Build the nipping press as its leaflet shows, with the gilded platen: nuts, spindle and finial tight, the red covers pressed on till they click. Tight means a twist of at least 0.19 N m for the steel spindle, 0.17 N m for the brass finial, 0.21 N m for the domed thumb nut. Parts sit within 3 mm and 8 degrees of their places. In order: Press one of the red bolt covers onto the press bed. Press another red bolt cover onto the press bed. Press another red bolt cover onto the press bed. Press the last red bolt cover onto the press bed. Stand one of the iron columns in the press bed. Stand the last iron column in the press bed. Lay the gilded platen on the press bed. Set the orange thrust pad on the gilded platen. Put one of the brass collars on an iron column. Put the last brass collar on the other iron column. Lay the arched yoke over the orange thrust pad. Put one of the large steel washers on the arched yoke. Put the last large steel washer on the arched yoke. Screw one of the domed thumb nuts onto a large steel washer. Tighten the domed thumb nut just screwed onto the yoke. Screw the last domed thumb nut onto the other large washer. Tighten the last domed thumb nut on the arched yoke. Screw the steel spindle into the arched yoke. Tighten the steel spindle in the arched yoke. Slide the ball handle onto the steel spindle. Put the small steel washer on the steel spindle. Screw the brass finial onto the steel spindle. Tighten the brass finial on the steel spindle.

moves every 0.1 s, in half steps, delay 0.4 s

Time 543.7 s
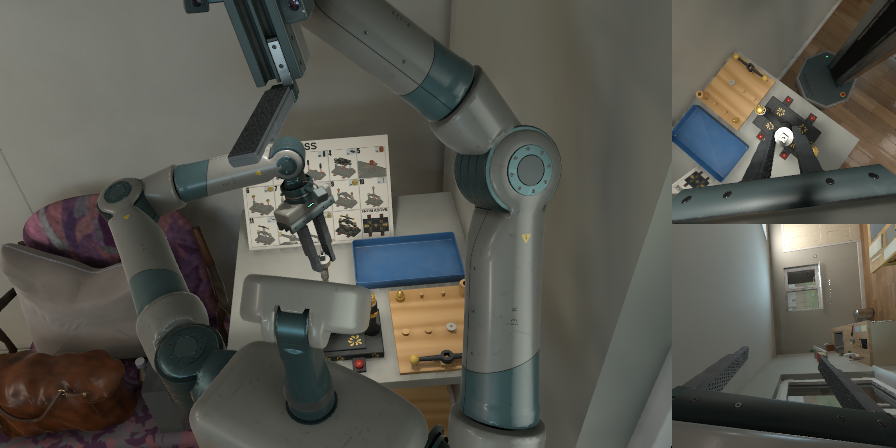C541 R473553352484491402522597488128e543617403 L476749500519596482433500426031e380698497

L501566496
L501562496
L501546496
L500530498
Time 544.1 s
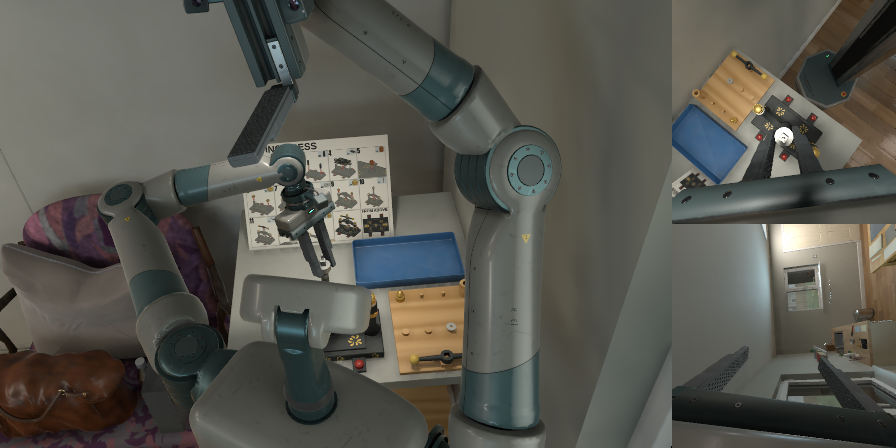C541 R473553352484492402522597488128e543617403 L475756500520596482433500426031e380701497

hold
hold
hold
hold
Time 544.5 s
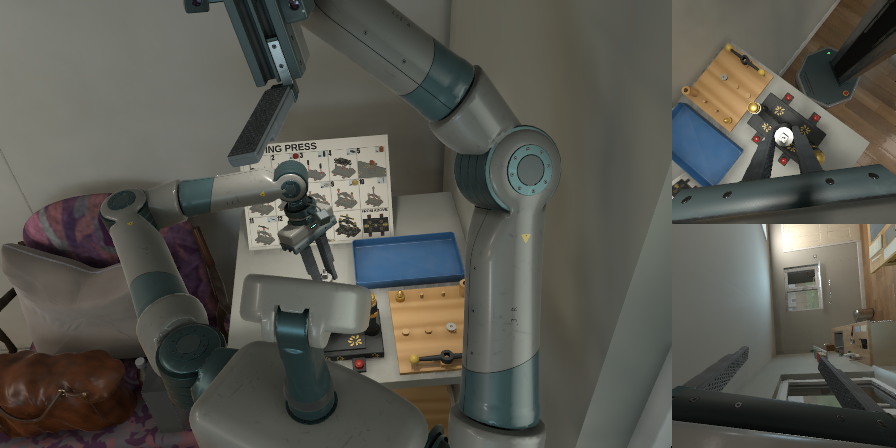C541 R473553353484491402522597488128e543617403 L475764500519596482433500426031e379704497

hold
L500502498504488509510
L500502498510476518508
L498502498522460532500
L498498500527450539500e571468531
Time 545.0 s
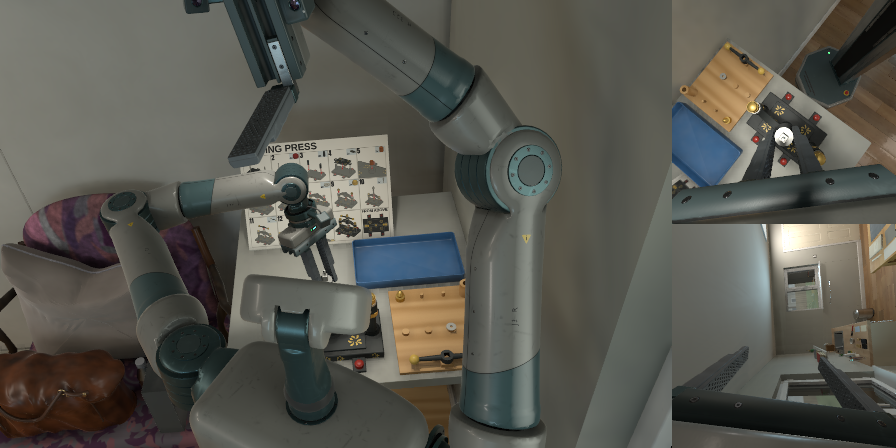C541 R473553352484492402522597488128e543617403 L475765500520596482433500426031e379705496

L500496500524458532500
L500496500517474519500
L498496498508488508500
hold
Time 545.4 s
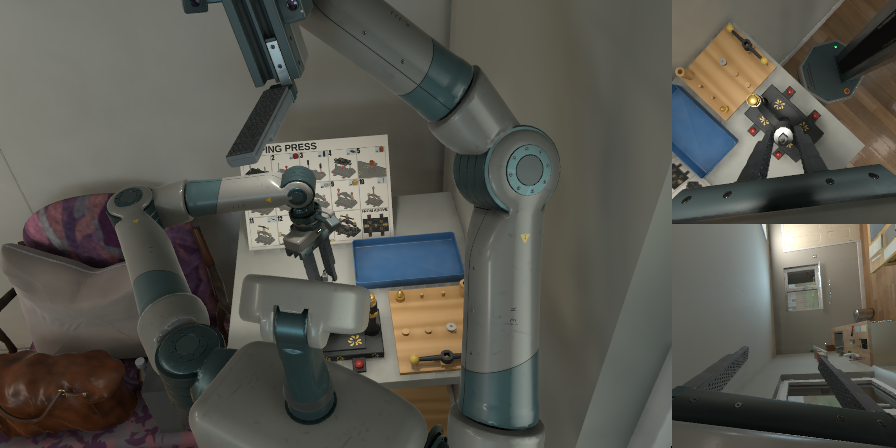C541 R473553353484491402522597488128e543617403 L475766500511599491444498417039e382704498

hold
L502498498
L503498497500504500461
L503498497500522500500
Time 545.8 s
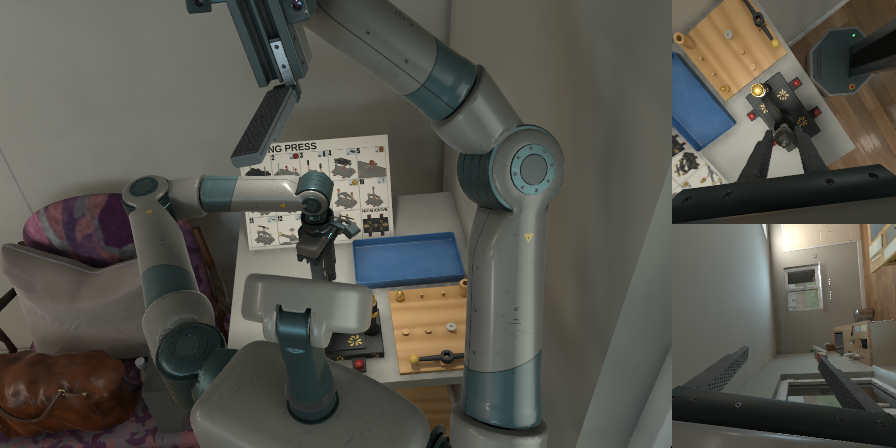C541 R474553352484491402522597488128e543617403 L475766500500600500458500409039e390701501

L501498496500548500500
L501500496500584500500
L501500496500616502500e502504502
L501500496500638502500
